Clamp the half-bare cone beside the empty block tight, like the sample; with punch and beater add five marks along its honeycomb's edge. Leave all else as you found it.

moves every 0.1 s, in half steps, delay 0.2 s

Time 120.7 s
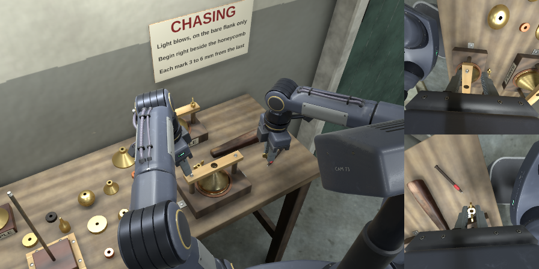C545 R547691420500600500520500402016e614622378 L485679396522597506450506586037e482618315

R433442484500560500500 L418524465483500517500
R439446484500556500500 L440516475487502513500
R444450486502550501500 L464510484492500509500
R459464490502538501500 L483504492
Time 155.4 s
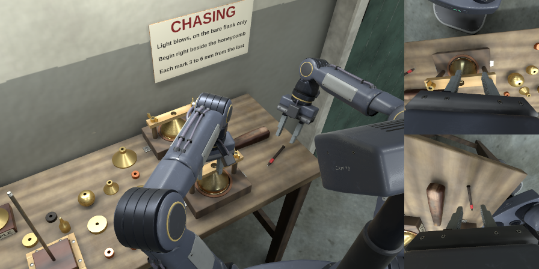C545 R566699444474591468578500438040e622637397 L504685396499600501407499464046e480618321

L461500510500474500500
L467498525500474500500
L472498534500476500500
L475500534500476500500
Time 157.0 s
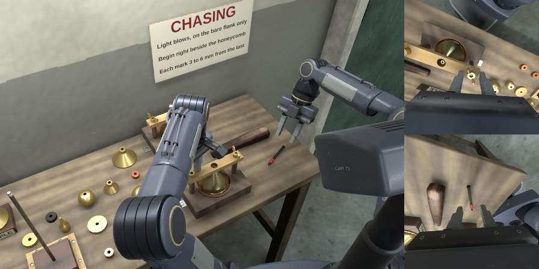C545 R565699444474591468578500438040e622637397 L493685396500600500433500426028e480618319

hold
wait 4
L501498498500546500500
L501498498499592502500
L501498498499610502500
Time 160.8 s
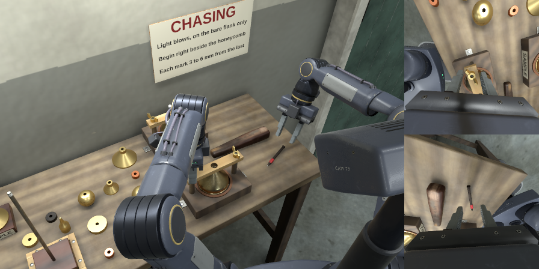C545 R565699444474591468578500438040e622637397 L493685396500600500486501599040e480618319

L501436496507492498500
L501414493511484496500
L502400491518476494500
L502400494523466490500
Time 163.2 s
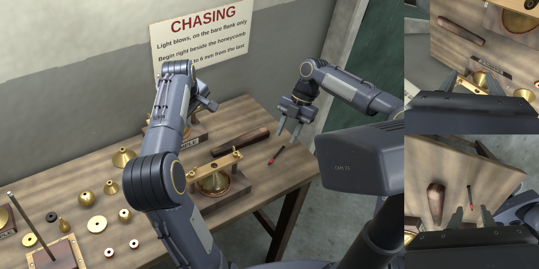C545 R565699444474591468578500438040e622637397 L497675443520591537440541431064e479620343

L540542504475444470500
L544538500474444471500
L543534494473446473500
L544534490471446472500
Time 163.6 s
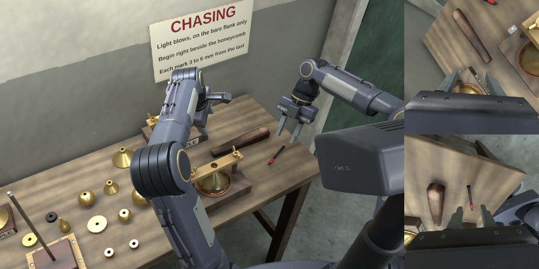C545 R565699444474591468578500438040e622637397 L505685446525592530485535407064e481622350

L543530488471450472500
L540522489475456477500
L529516490480468484500
L518510494488480490500
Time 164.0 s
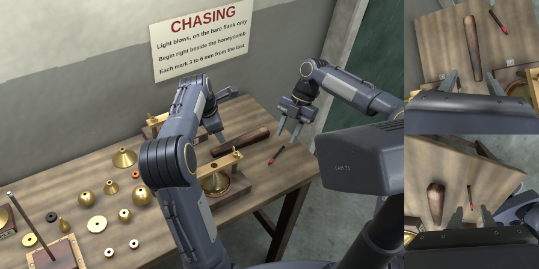C545 R565699444474591468578500438040e622637397 L515693444534591522529513405064e484622355

hold
hold
hold
R495512493 L504508501
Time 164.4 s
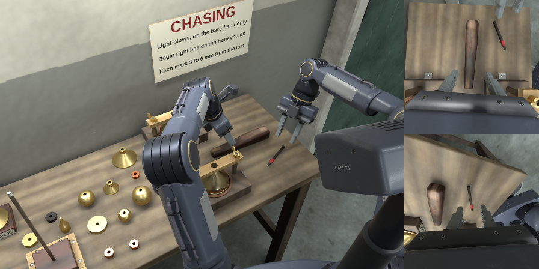C545 R565699444474591468578500438040e622637397 L519695443538591519545500411064e485623357

R489530491500498500500 L509520505
R483550486 L514540511501498498500
R479562481500498500500 L520554516501496498500
R482554481 L523560516
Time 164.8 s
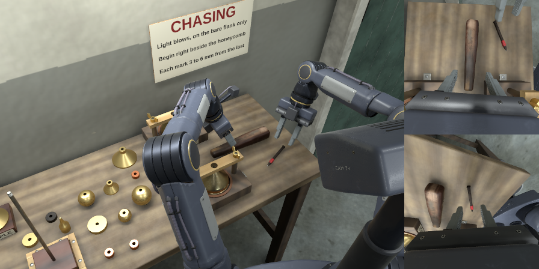C545 R564702443475591468579500438040e622637397 L520698444538591519545500411064e485623358

R490534487 L523554513
R496516492 L517538508
L510524503
L504510501
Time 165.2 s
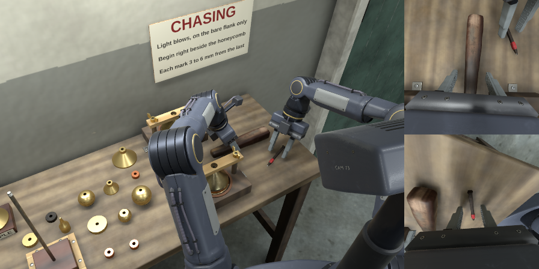C545 R561713440475591468579500439040e621639399 L524710448538590520547500411064e487626365

hold
hold
R500498500500500500460 L500498497502500501460
L500498497502500501460
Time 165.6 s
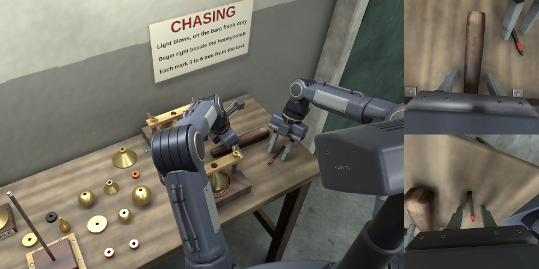C545 R561714440475591468579500439040e622639399 L526713449538590520547500412064e488627367

L501498498500500500460
hold
L500498497500500500460
R500498497 L500498497500500500461
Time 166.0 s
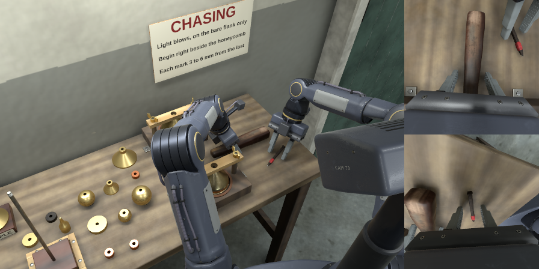C545 R561714440475591468579500439038e621639399 L526713448538590521547501412053e488627367

hold
hold
hold
hold
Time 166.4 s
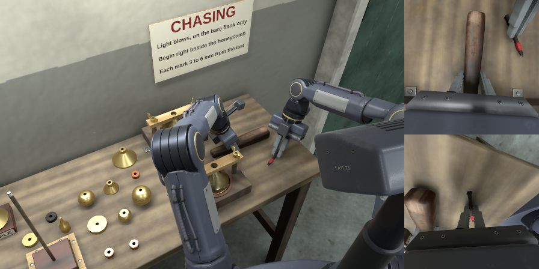C545 R560714440475591468579500439009e621639399 L526713448538590520547500412034e488627367

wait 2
L500486500
R501496498 L497472497
R501486498 L481458495503498497500
R500474497500502500500 L459452490505498494500
R500458487494510498500 L431458483505500491500
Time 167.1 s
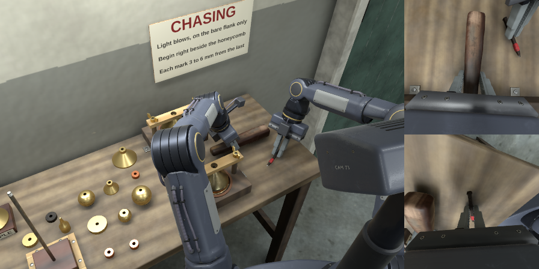C545 R561713440475591468579500439009e621639399 L525710448538590520547500412034e488627366

R503444474488522496500 L412464478507500488500
R505444458481538495500 L412458472515502484500
R510448446474552494500 L424444467524508483500
R512450440469556493500 L446428462534512484500
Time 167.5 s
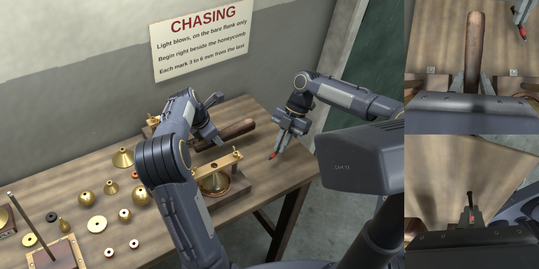C545 R561704437473590466571495430009e622636396 L510701445544586525547501412034e481624357

R511452442467556494500 L470418458541516484500
R508454442468558492500 L497408456547524486500
R504456444469558493500 L521404455552528490500
R497460443469558493500 L540406450552532493500
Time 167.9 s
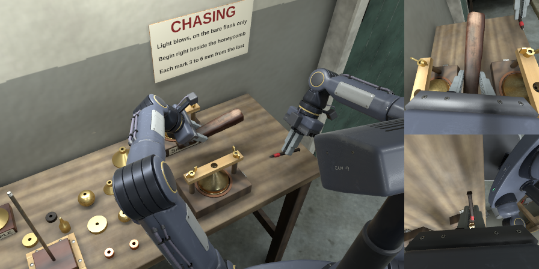C545 R563693424461583460536473410009e627629385 L499685436557571541539520410034e475621340

R490464448468556492500 L548414446549532496500
R481470451465552492500 L554418443548532498500
R472476449461550491500 L557422438548534498500
R459484452458548492500 L558432431548536501500
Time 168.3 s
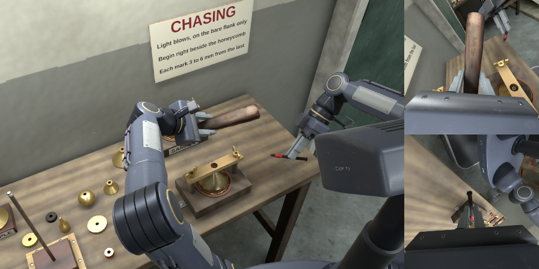C545 R562685412448576461493451413009e631623372 L508665426571550550520553418034e479618323

R448490453455548492500 L557438423550536505500
R441492452455548492500 L555442416551536507500
R440494454455548492500 L552448413552536509500
R441496455452544492500 L545460418552534511500
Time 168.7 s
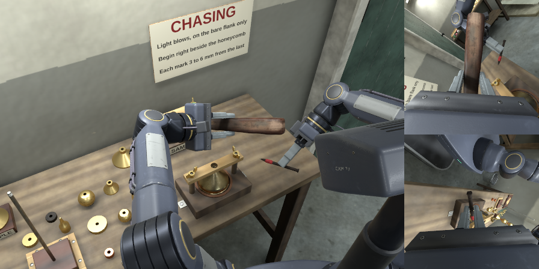C545 R552682402438567459462428442009e632620366 L520651410583534545499581441034e484618309

R440496454448540491500 L538468421556532514500e521512445
R441494455448538491500 L529478429556530517500
R438494455448538491500 L523484434559528519500
R442498461446538490500 L514490447559526522500
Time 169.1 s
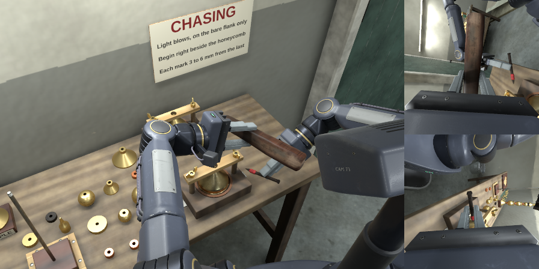C545 R538681392429556457445418486009e630619364 L529643393590526536480596480034e489620296

R447502470451536491500 L507498462558522524500
R456512490468524495500 L500504477557518525500
R467518506 L493506487554516526500
R480518512 L487510497548514526500
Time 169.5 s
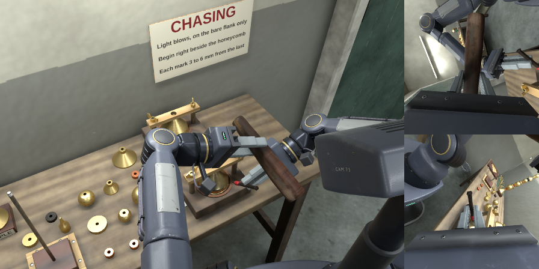C545 R526682385421545459441425531009e628619366 L532642383591527531464589528034e490623288

R491512511 L487508503545512524500
R497506507 L492504501529506515500
L498500499509502505500
hold
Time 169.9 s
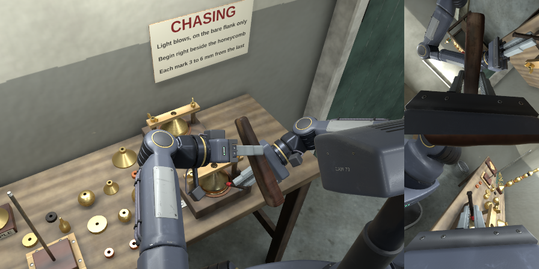C545 R522685388420545459442426533009e624621371 L530644382589533533454566560034e489625285

hold
R499504502 L498498499499502502500
R495508506 L498498499499504504500
R494508511
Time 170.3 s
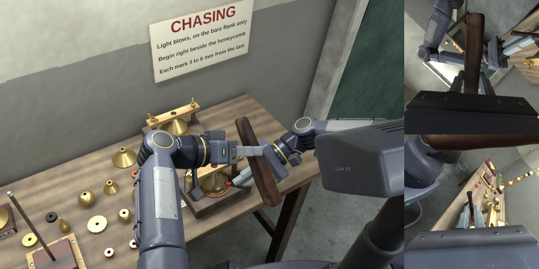C545 R522685388420545459442426533009e624621372 L529644382588533533453564561034e489625285

R495508509
R495506506
R496504505
hold
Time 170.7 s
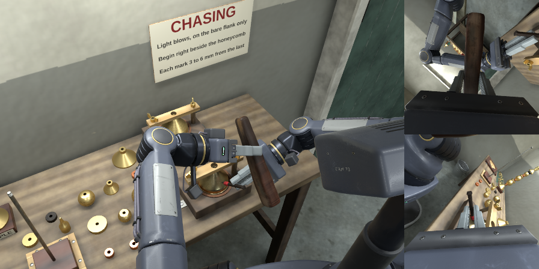C545 R520688390420545459442426533009e622622374 L529644383588535532453564561034e488625286

hold
hold
L455558559499502502500
L414610610497504503500
L464542545496504502500
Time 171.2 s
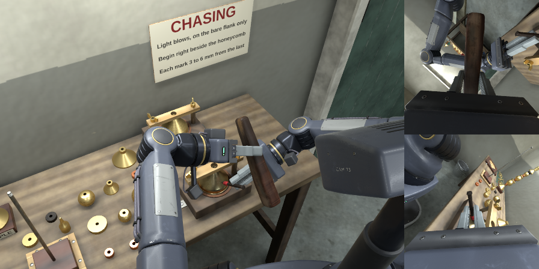C545 R520688390420544459442426533009e622622375 L529644382588535532453564561034e488625286

L551420431e524522419
R503498497 L567398408503498505500
R506492492 L531456458
R503490497
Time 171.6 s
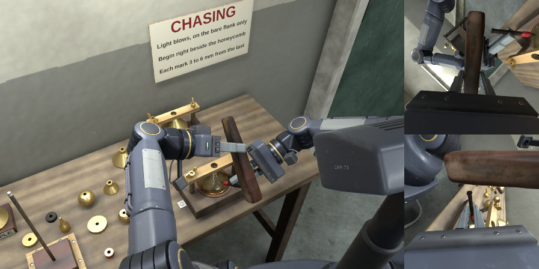C545 R520688390421544458441426533009e622622375 L525648388588537529453564561034e486622294

R497490500 L500500500
R495498503
R494506508
R495506506
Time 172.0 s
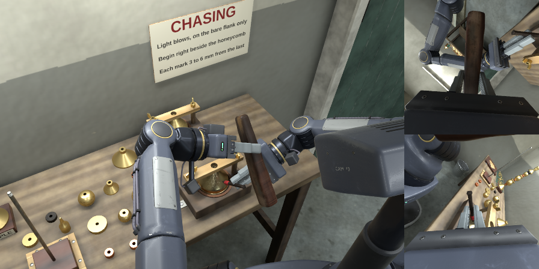C545 R520686390420545459442426533009e623621374 L528643383588538529453563561034e488624288

hold
hold
L449564567501500498500
L414608610503498497500
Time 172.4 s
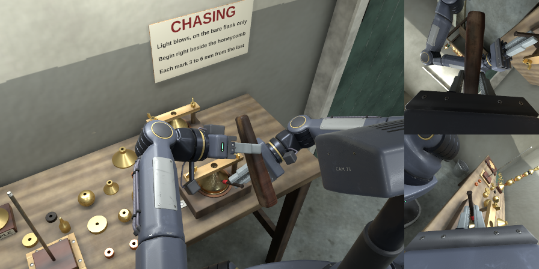C545 R520687391420544459442426533009e622622376 L529643383588538529453563561034e488624288

L476524530501498496500
L558406418
R504496495 L562406411
R506492492 L526464465
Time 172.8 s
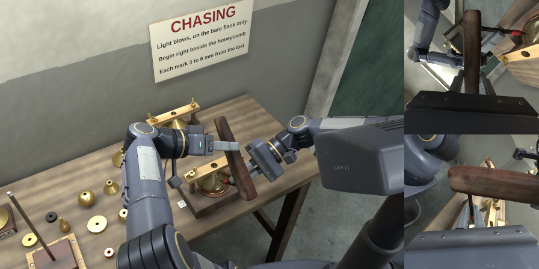C545 R520687391421544458441426533009e622622375 L520654395589535529455565561034e484619301

R504490498 L503496500
R497492503
R495500506
R494506508
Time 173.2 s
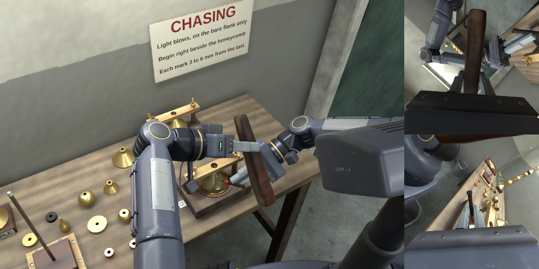C545 R520686390420545460442426533009e623621374 L528642384588536531453563562034e487624288

hold
R499502502
hold
hold
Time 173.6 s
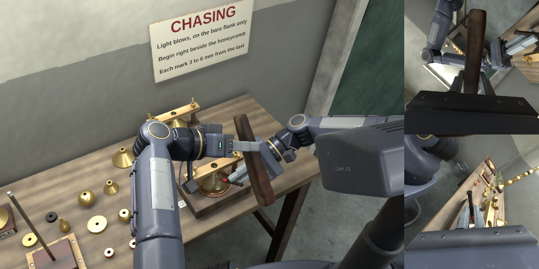C545 R519686391420544459442426533009e622622376 L528642384588536531453563562034e487624288

L450564565500498497500
R499502502500500500500 L416608610499496494500
L476526532499496494500
L556412427e528528405
R503496497 L565406413
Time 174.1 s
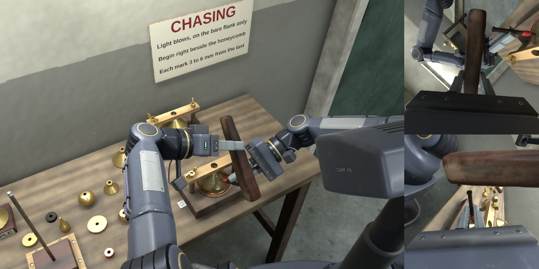C545 R519686391420544459442426533009e622622376 L519653396589534531454564561034e484619302

R505490494500500500500 L527460463
R503490497
R499494504499500502500
R497500507
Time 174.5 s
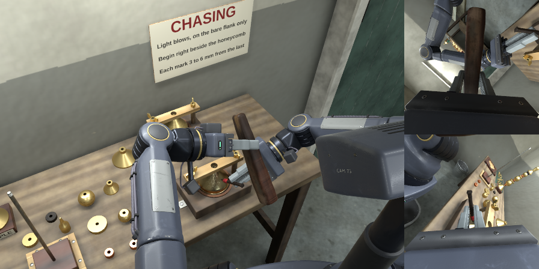C545 R520685391421544458442426533009e622622375 L527640384588534533453564561034e488624288

R494506508
R495506506
hold
hold
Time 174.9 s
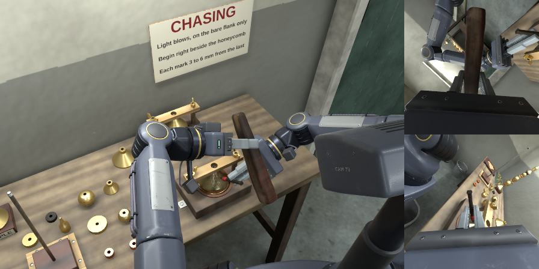C545 R519685392420543458442426533009e621622376 L527640385588533533453564561034e488624288

R497504503 L453562562500500500500
L415614609502500501500
L474534535
L556414427
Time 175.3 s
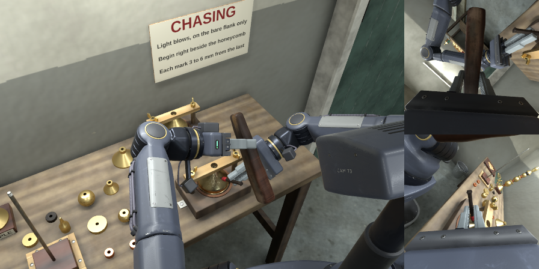C545 R519685392420543458442425533009e621623377 L523645389588533533453564561034e486622294

R504496498503502500500 L566402412
R505492494500500500500 L530458460
R503490497
R497492503
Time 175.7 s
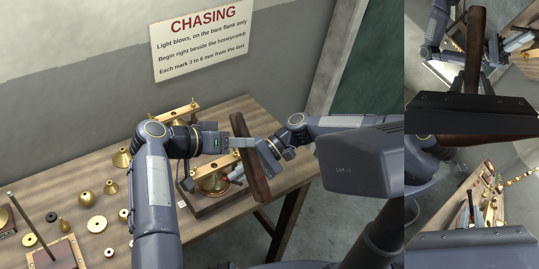C545 R519685392420543458442425533009e621623376 L526640385588534534452563561034e487624288

R495500506
R494508508
R496506505
R499504504
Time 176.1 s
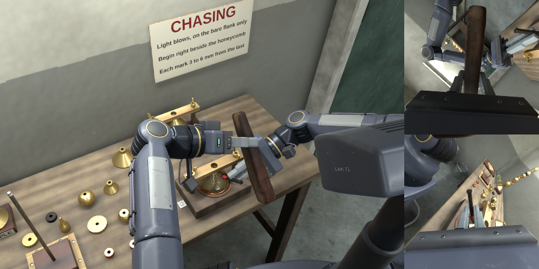C545 R518684392421543457442426533009e621623377 L527640385588534533453563561034e487624288

hold
hold
L450566562503498497500
L416614604504496495500
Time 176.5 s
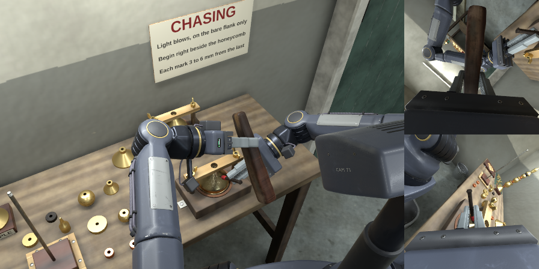C545 R518685393421542456442426533009e620623378 L527640385588534533453563561034e487624288

L477536528501496496500e500490528
R497502503 L561420421
R503496497 L564412411
R506490492 L527464460
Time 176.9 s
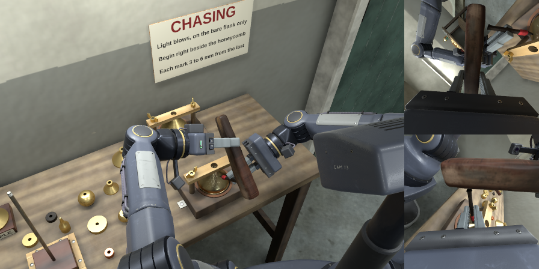C545 R518685393421542455442426533009e621623378 L521648393588531536453564561034e485620300

R511484486
R516480480 L502498501
R513484484
hold
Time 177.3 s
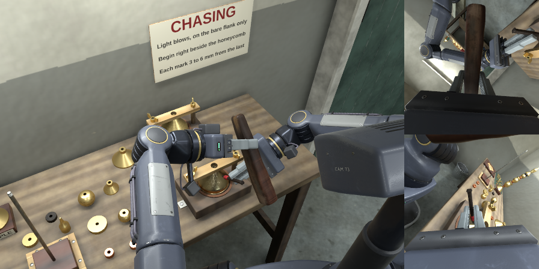C545 R520683391421543457442426533009e622622375 L527640385588531536453563561034e488625286

hold
hold
L493492515490496500500
L485484534478492498500
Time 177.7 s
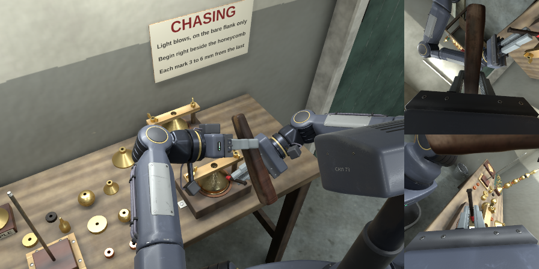C545 R521681390421543457442426533009e623621373 L527640385588531536453563561034e488625286

L474476561464486497500
L466470580453480498500
L467470592447476499500
L473476597447474496500
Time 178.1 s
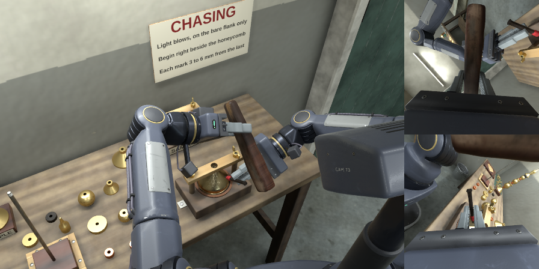C545 R521681390421543457442426533009e623621373 L523637395586538535449575543034e487621294

L481482600448470497500
R504498498504496501500 L488488604450468498500
R522496495525484507500 L495494604451466497500
R539494493544470512500 L500502602451466497500
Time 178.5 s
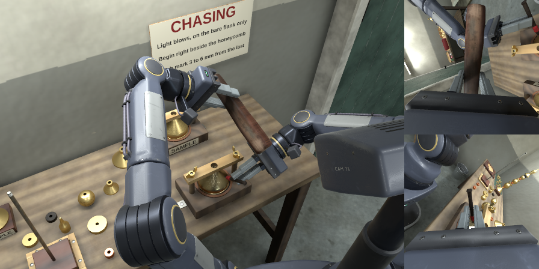C545 R521681390421543457442426533009e623621373 L517632417579551534446584500034e481618317

R547494496553464514500 L505514589453466498500
R548496501556460514500 L507528580450464498500
R547500502556458514500 L508546563452462499500
R547502505554458513500 L509562546456460500500
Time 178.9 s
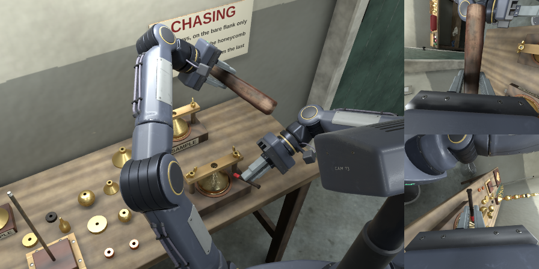C545 R529681389426551455446416494009e626620369 L517635438571563531452576457034e478620342

R545504511552458511500 L511580524459458500500
R543506517552456511500 L511594512459456500500
R542512524551452510500 L512606504458456502500
R542516531549450509500 L513608500459458503500
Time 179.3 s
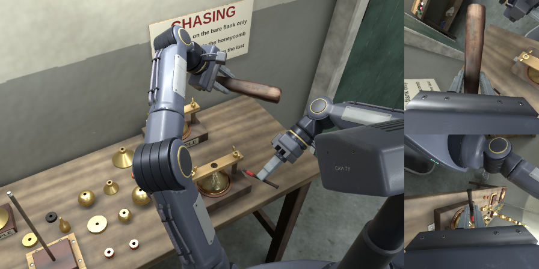C545 R539681391435562456464424446009e630620365 L519651447562573529471555422034e481623353

R537520537545450508500 L514606498463456501500
R535524546546450506500 L514608498465452502500
R531528554545448505500 L511606499468452505500
R531532561543446504500 L511606499468452505500
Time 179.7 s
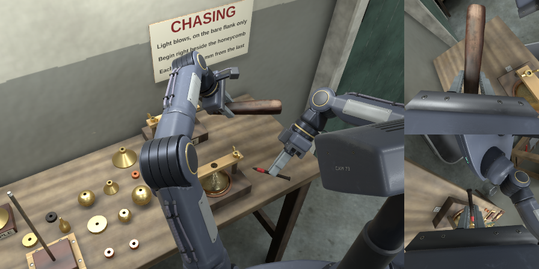C545 R547685399447574458495448415009e630621367 L522675448551582525500528404034e484622355

R529538569540446504500 L513604500468452505500
R528540577540444501500 L514604498471454505500
R525542584538442500500 L510588498480468502500
R522546587537440499500 L503568497492486501500
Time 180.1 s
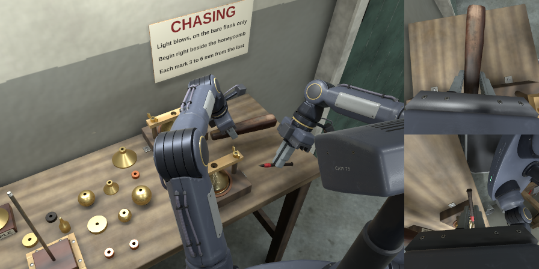C545 R554693414460584464534477409009e628624376 L524699448539590519535505406034e490623361

R521548589532442495500 L500540497498496499500
R519550585528444494500 L501520498
R513552557518462497500 L501506498
R507552529510482498500
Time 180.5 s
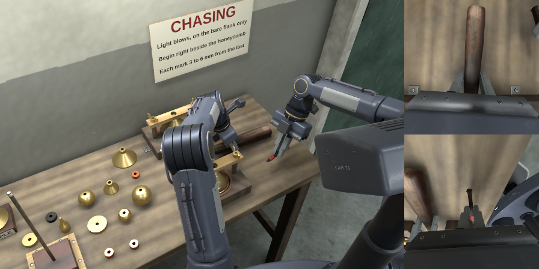C545 R559703433476593472571497429009e623631389 L525712448536592518545499411034e493626367

R502536510
R499522502
hold
R500500497
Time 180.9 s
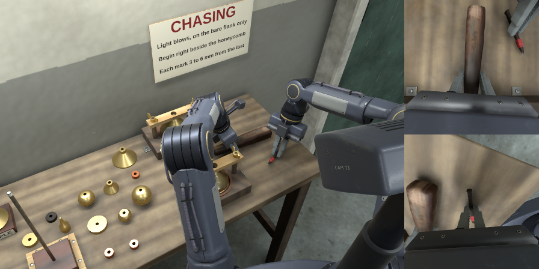C545 R560713440481595475579500439009e621636396 L525713448536592518545499411034e492626367

hold
hold
R501498498500500500522 L501500498500500500519
hold
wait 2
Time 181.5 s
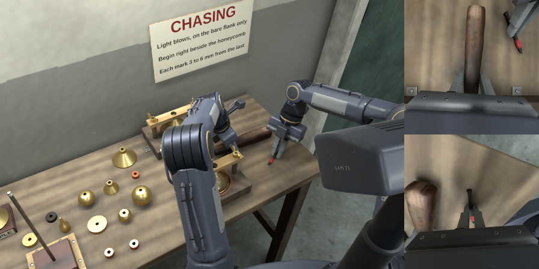C545 R560714440481595475579500439009e621637397 L525713448536592518545499411034e492626367

R500500497
hold
hold
hold
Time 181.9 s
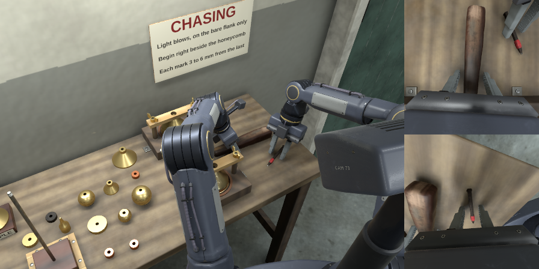C545 R560714440481595475579500439031e621637397 L525713448536592518545499411053e493626367

R500494500 L497494497
R503484503 L494486495
R506468505 L489470494
R508448509 L485450490
R510430510500500500508 L482432488500500500509
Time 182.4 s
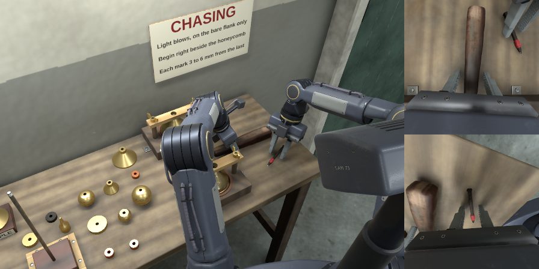C545 R561713440481595475579500439031e621636396 L525712448536592518545499411053e492626366

R510416510 L483418489
R510410510500500500514 L483410489500500500515
R508412509 L483412492
R508430506 L486430492500500500510
